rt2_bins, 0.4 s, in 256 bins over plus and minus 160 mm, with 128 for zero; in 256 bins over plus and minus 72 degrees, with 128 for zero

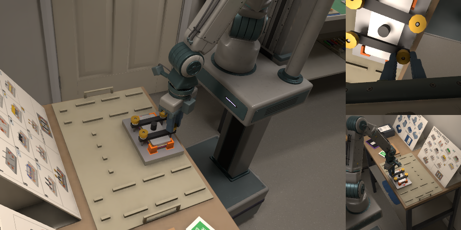R 411 149 81, 0 0 -100, -95 -33 0, 23. Base. Camera 879 689 746, -49 -57 -66, -83 54 14

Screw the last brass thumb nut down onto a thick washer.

0 128 128 128 129 128 43 254 128 128 128
